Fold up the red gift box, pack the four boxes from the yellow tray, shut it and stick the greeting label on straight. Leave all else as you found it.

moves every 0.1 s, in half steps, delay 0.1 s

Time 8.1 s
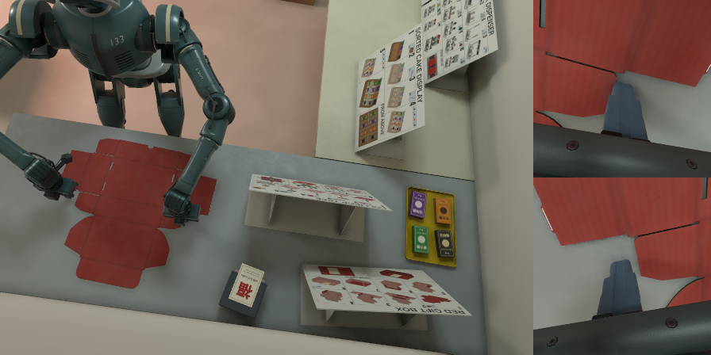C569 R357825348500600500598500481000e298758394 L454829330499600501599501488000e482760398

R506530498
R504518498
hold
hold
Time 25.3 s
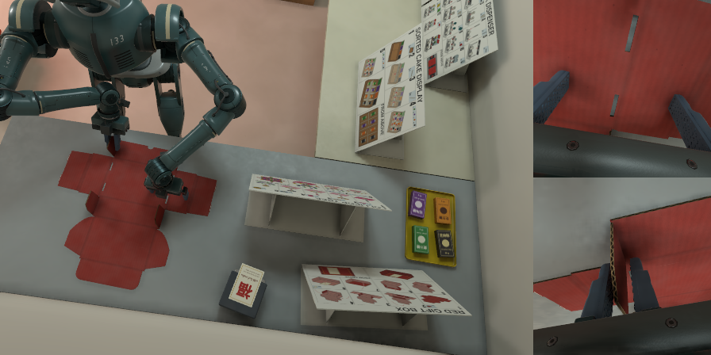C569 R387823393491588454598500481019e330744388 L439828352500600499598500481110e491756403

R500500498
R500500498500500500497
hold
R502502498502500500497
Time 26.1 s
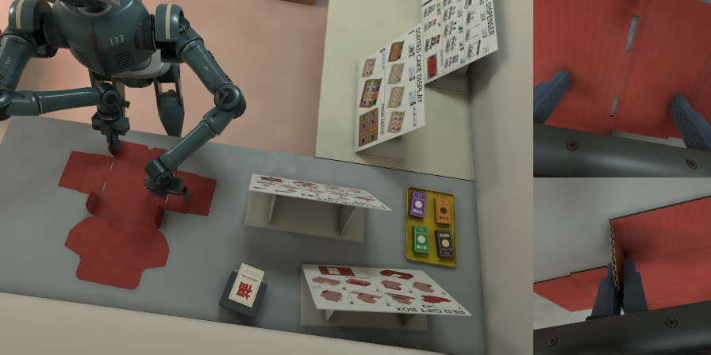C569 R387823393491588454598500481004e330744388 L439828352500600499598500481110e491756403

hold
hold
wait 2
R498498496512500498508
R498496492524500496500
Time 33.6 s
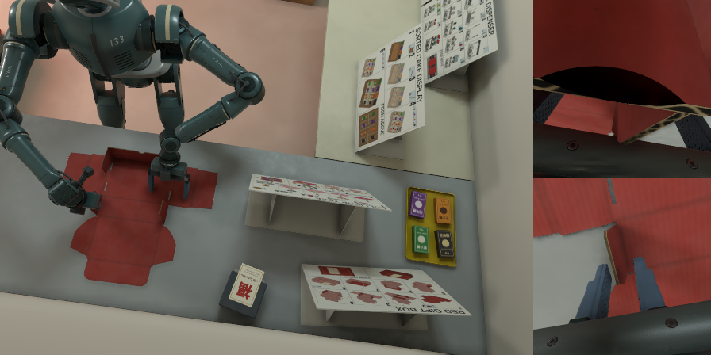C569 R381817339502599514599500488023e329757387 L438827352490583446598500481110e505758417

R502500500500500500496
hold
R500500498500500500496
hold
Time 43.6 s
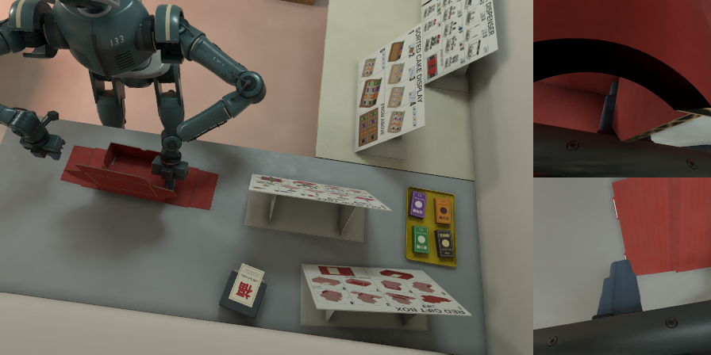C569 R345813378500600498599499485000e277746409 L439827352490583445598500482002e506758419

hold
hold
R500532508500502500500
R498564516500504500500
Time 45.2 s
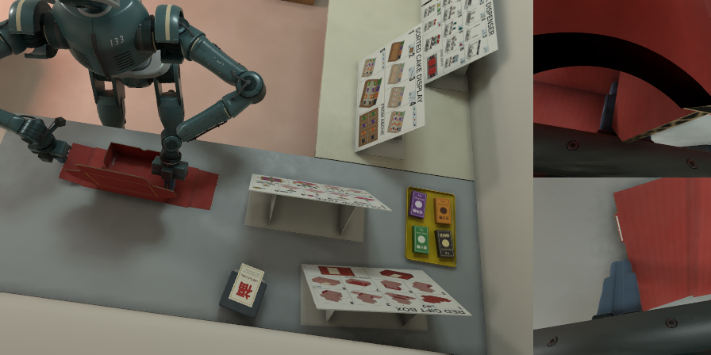C569 R346823380499600500598501482000e278752407 L439827352490583445598500482002e506758419

R534464491e522476486
R532470491e518484488
R508486496
R480504502
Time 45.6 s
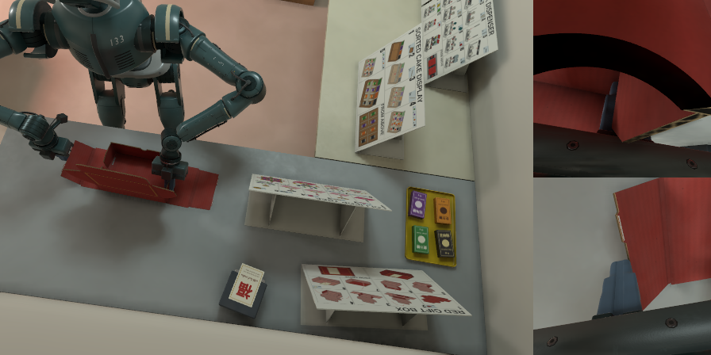C569 R351816379499600500598501482000e282747405 L439827352490583444598500482002e506758418

R464524505
R466540505
R478556502
R492562500
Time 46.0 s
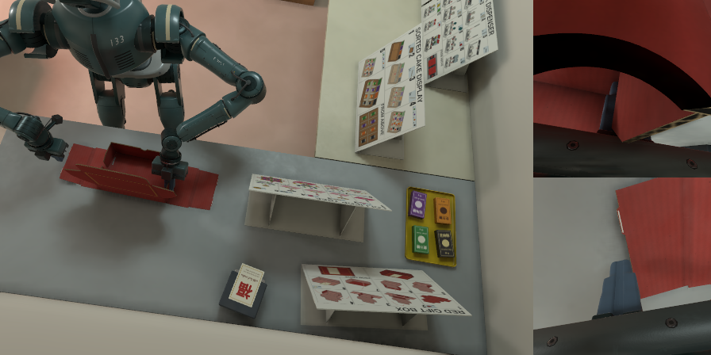C569 R345821380500600500598500482000e277750408 L439827352490583445598500482002e506758418

R504542498
R512514498
R514484496
R516468496
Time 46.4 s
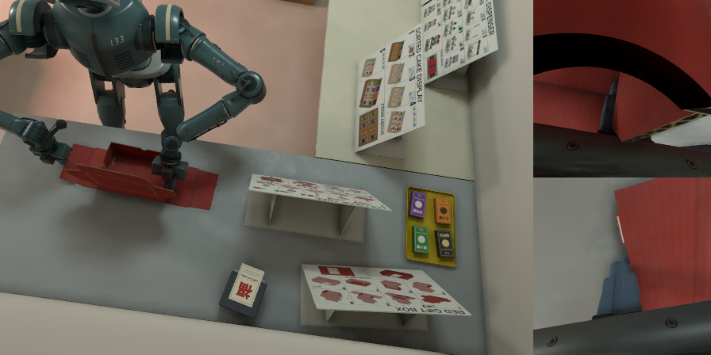C569 R346828380500600500598500482000e278754407 L439827352490583445598500482002e506758419

R522460494
R530456493
R550442489e538466475
R570430485
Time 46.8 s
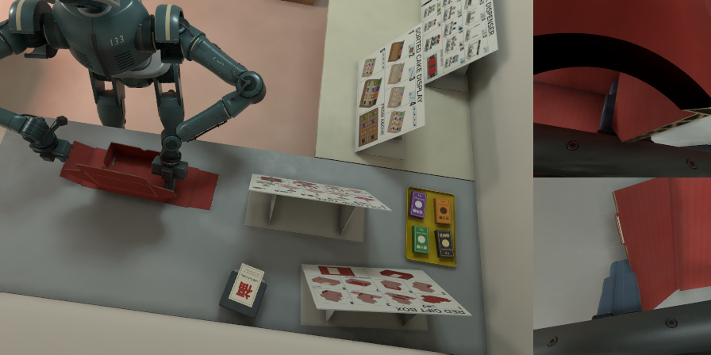C569 R350820379500600500598500482000e280750406 L439827352490583444598500482002e506758418

R574438483
R566456485498500498514
R552470485492500490500
R544476483486500478530
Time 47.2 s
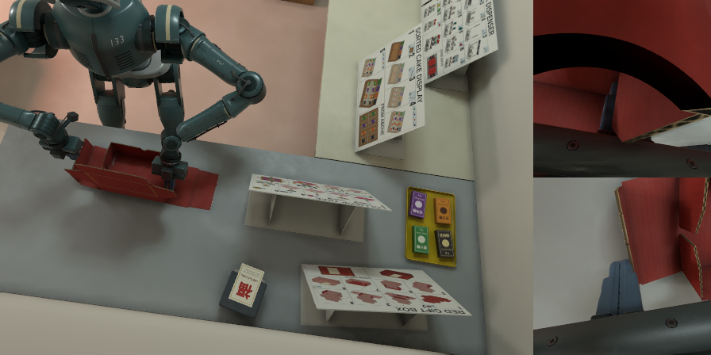C569 R363808377501600499598499482004e291744399 L439827352490583444598500482002e506758418

R538488483481502472500
R534500483481502470529
R532510483481502468500
R530516483481504468525
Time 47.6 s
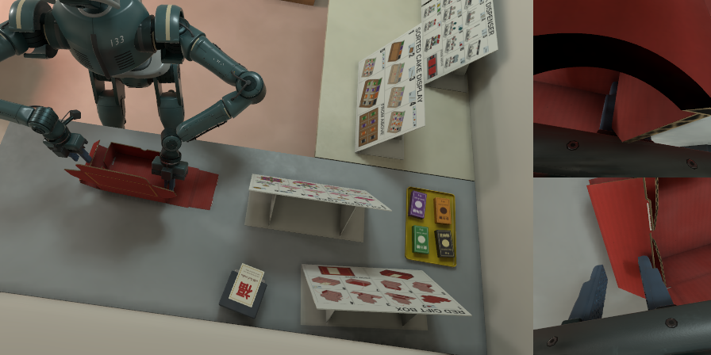C569 R371806374520597487596478483040e288745400 L439827352490583444598500482002e506758418

R526522485481504468500
R524526488481504470500
R526520487484506476500e484526508
R532512485486506484500e506514494
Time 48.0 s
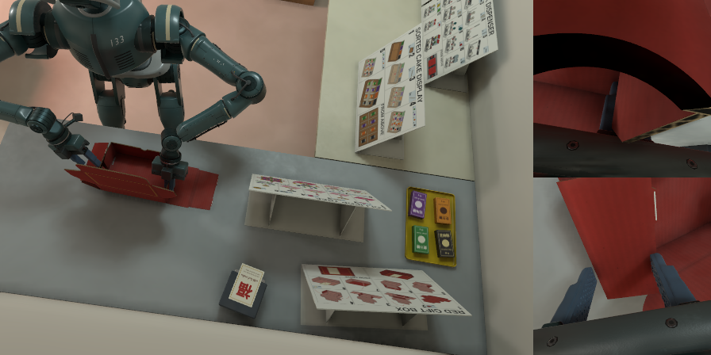C569 R376810371540588473588456484060e282752404 L439827352490583445598500482002e506758419

R540506485488506492500e522506482
R546514483490504498497e537508471
R552518481490506502500e547506465 L494514502
R552522481488506504500
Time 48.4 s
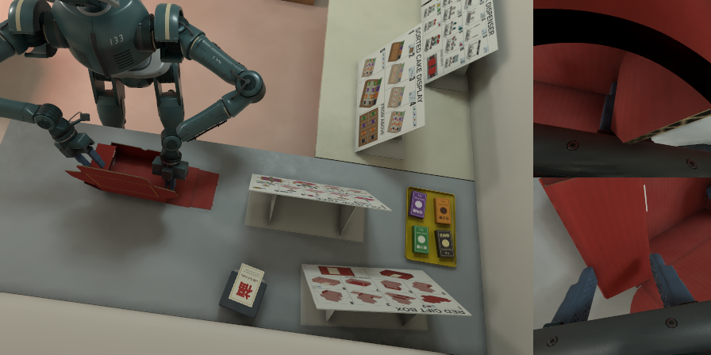C569 R381808369539585464587453484059e285752401 L439827352491583444599500483002e506758418

R538528483490506514500
R524534486492504524497
R514538486495504530500
R508540486493504530497
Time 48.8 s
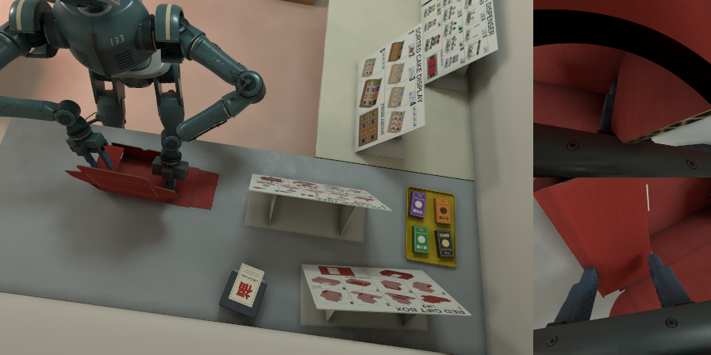C569 R387808368527586458592463483055e298748395 L439827352491583444599500483002e506759418

R504540486493504530500
R502542486493502530497
R500544486493502532500
R498546484493500530497
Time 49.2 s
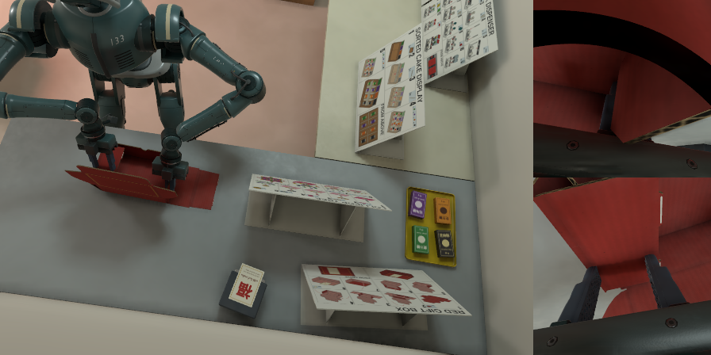C569 R388810368501587452598489482050e312744390 L439827352491583444599500483002e506759418

R494546486496500520500
hold
hold
R492532488504498500500
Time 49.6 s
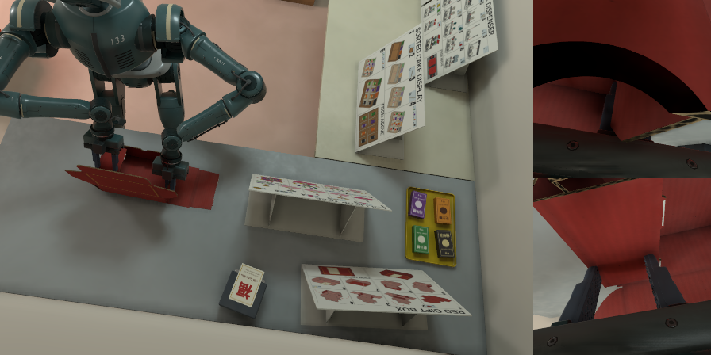C569 R389810368491585448598499482049e322742389 L439827352490582444599500483002e506759418

R498520490
R500510492504498504500
R502502496504498508512
R498500498504498514500
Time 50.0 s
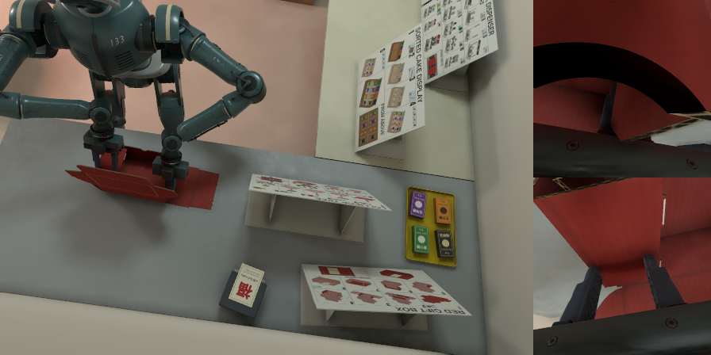C569 R389810368489585449598502482047e322742389 L439827352491582444599500483002e506759419

R492498500504498516524
R488498502502500512500
R486500502500500504514
R486504502498500492500
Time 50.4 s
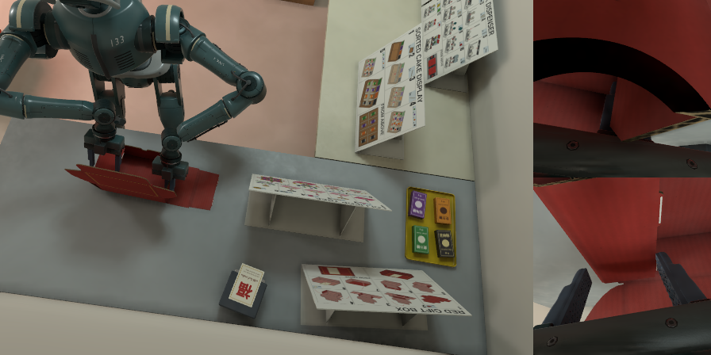C569 R387809368482585451598511483076e325740389 L439827352490582444598500482002e506759419

R488508500498500480500
R490510500495500472500
R494510498493500466500
R500510498493500462500
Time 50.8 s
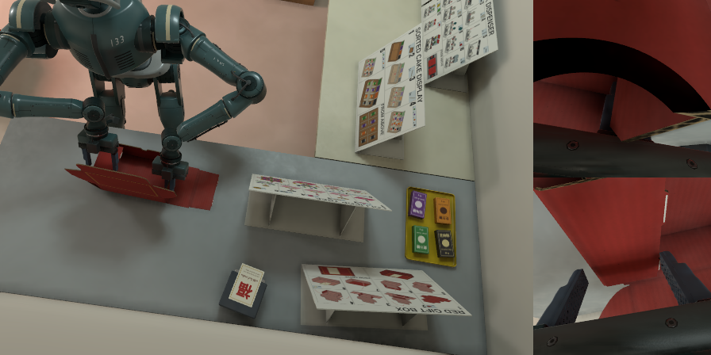C569 R385810369493586449599498483080e317742390 L439827352490582444598500482002e506759419

R504508496493500462497
R512508494495500464500
R520510492495498464497
R524514490497498470500
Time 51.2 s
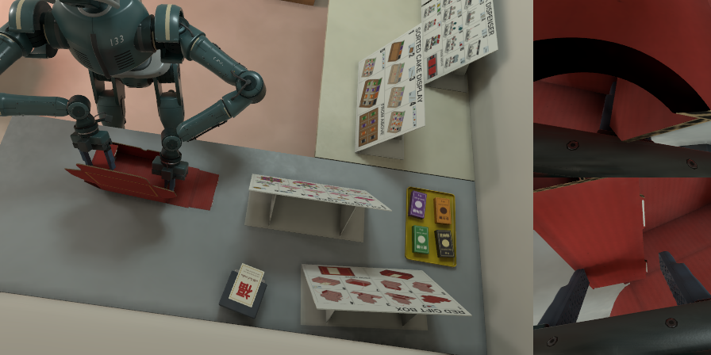C569 R385809369515581444594471483076e305746392 L439827352490582444598500482002e506759419

R526518487500498480497
R524524486502498492500
R518530486502498500497
R514534484504498510500
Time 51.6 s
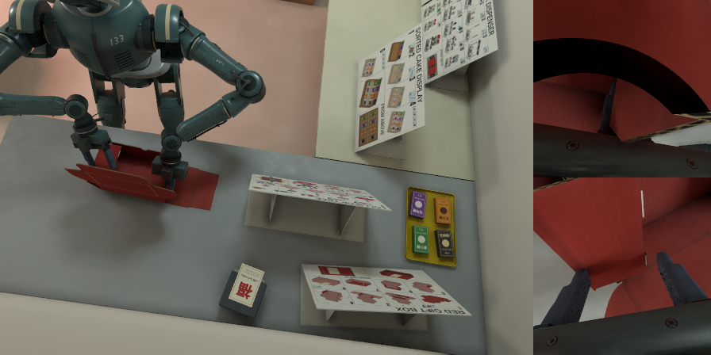C569 R387808368519580443592466483071e303748393 L439827352490582444598500482002e506759418

R512534484506498518497
R510532484504498512500
R510528488502498500497
hold
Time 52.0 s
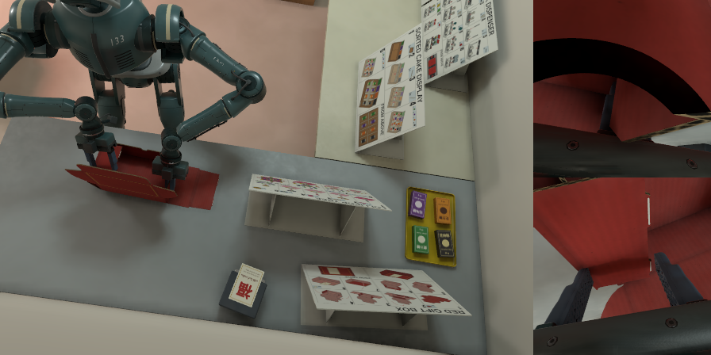C569 R387809368507583445596480482066e310745391 L439827352490582444599500483002e506759418

R510524488500496490497
Re492512500
R510526488500498490497
R510526488500498492500
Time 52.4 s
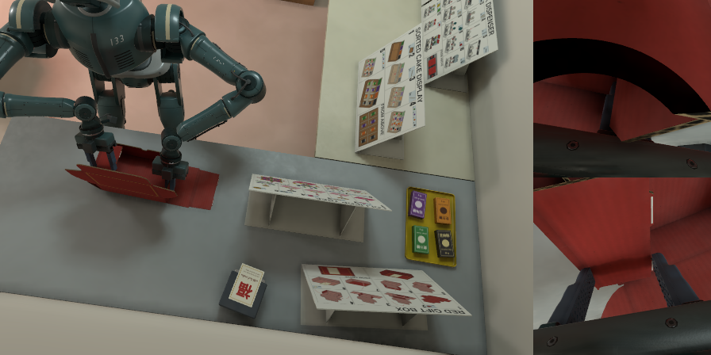C569 R387809368508583445596479482062e310745391 L439827352490582444599500483002e506759419

R510526488500498492497
hold
R510526488502496492497
R510526488502496492504
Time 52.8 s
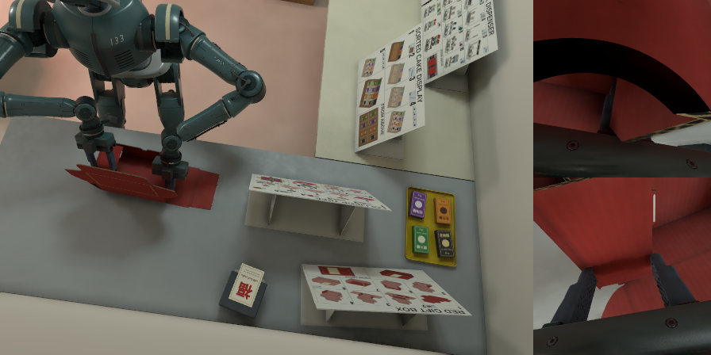C569 R387809368508583445596479482058e310744391 L439827352490582444599500483002e506758418

R510516488
R508500488
R506470488
R504436490502498494486
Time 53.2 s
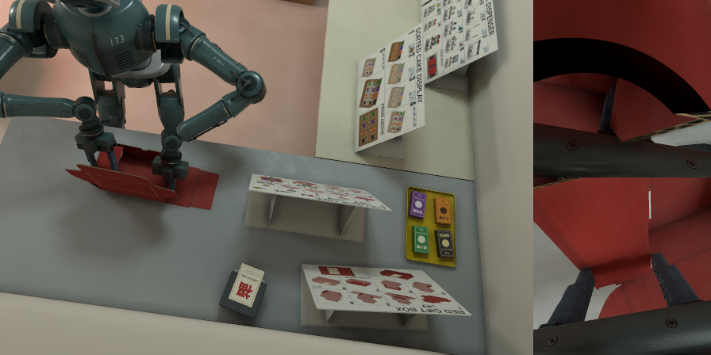C569 R388809368509584446596479483064e310744391 L439827352490582444599500483002e506758419

R492432500510498498500
R482454508524498504472
R476476514534496507500
R474484517536496507474
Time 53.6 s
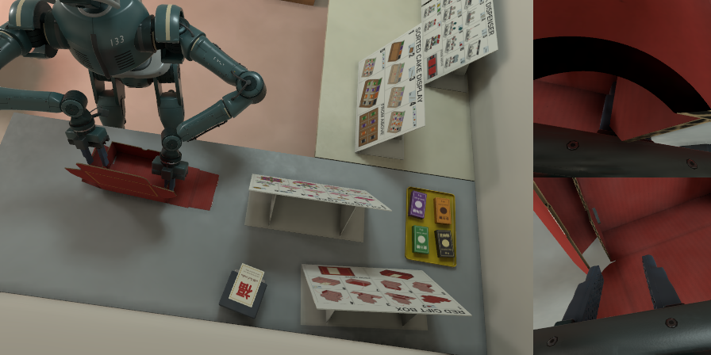C569 R386797368509589456596481482040e306738393 L439827353490582444598500482002e506758419

R472486517538496507500
R470486517538496509481
R468486517538496509500
R464488517534498509491
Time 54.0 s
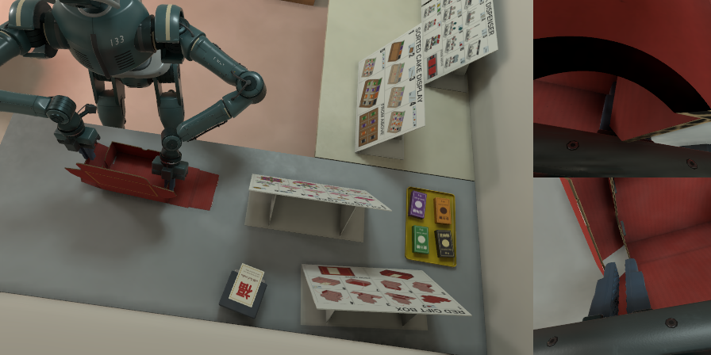C569 R380794371505598479598490481009e303738395 L439827353490582444598500482002e506758419

R448496517528498507500
R430506519518498506500
R418514520510500502500
R418516518e429510539
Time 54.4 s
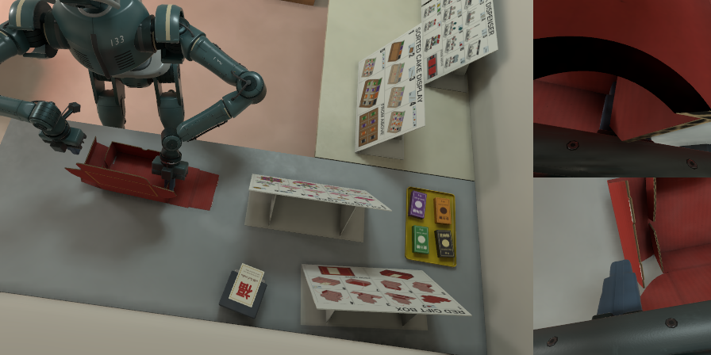C569 R368793376500600499598500482000e297740397 L439827353490582444598500482002e506758419

R444512509
R476506502
hold
hold
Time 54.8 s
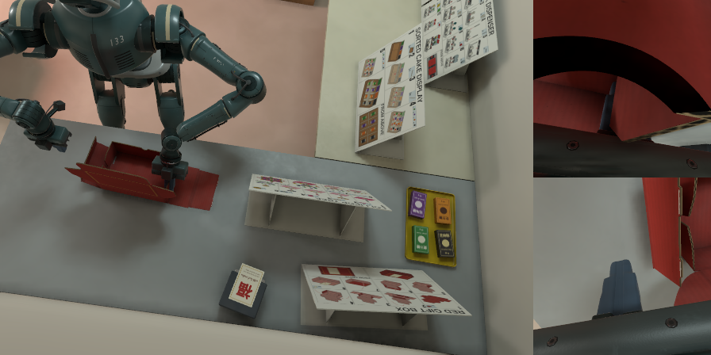C569 R358794378500600500598499482000e287741403 L439827353490582444598500482002e506758419

R502508500498500496511
R502512502496500492525
R502518502494502488500
R502520502492502486529
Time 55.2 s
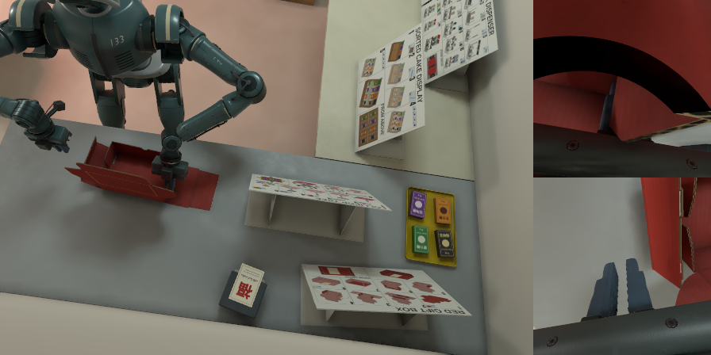C569 R358796378503600498598497482011e285742403 L439827353490582444598500482002e506758419

R502520502492502486500
R502520502492502486525
R504522502492502486500
R502522502492502484522
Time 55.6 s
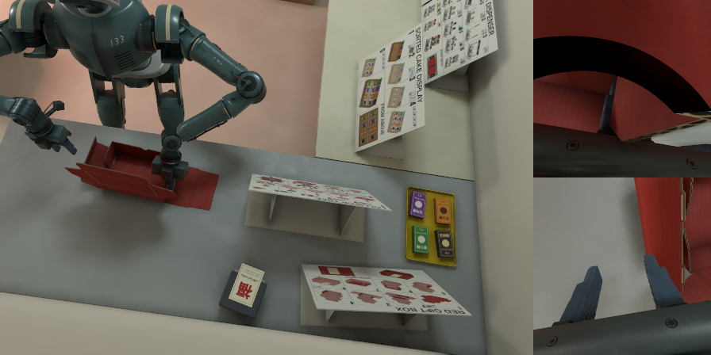C569 R359800379514599491597485481052e280746407 L439827353490582444598500482002e506758419

R504526500490502480500
R504528498488502478517
R504528500486502478500
R506524498488502480504
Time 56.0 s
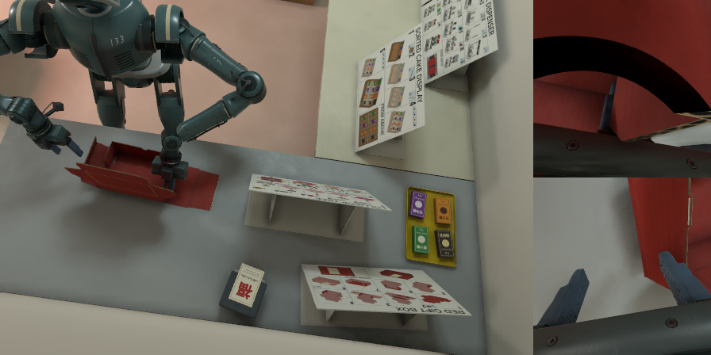C569 R359805379527595483593470481080e274751412 L439827353490582444598500482002e506758419

R514522494488504478500
R524520490485504474500
R534520487485504472500
R542518485485504470500
